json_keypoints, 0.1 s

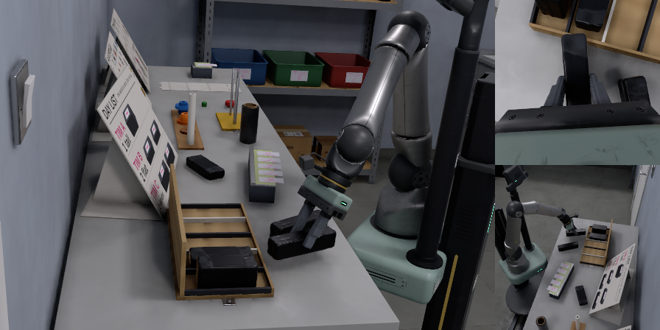R 126 481 861, 24 41 -88, 87 -50 0, 38. Base. Camera -316 1559 1472, 44 -82 -37, -86 -50 8
{"arm": {"points": [98.1, 431.0, 967.0, 101.2, 495.1, 861.5, 151.7, 466.2, 861.5]}, "base": [0.0, 0.0, 0.000]}

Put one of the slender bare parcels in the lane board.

{"arm": {"points": [129.5, 434.0, 993.8, 140.2, 495.1, 888.2, 180.7, 468.9, 888.2]}}
